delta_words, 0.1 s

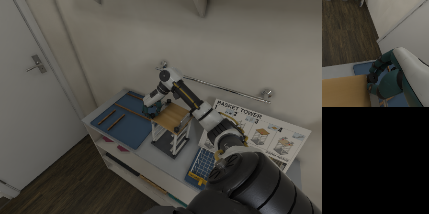R -42 534 514, 0 100 0, -96 0 -27, 21, tips 14 27 125, 24 63 126, 6 63 126, -10 40 66, -21 39 59. Base. Head -43 43. Camera 786, 0 68 73, 100 0 0

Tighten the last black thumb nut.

R right 2 near 1 cw 19 close 18t503521493i499493497m500491495r500500497l501500497 B500500500 E501499
